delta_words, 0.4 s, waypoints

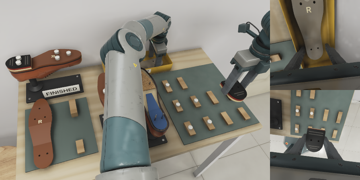R 389 525 449, 0 100 0, 95 0 31, 63. L 150 712 764, 5 99 16, -30 -14 94, 77. Base. Camera 736, 6 78 62, 100 -7 0

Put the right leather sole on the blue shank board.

R right 0 close 10 L left 1 up 30 near 5 tipaway 0 B500500500
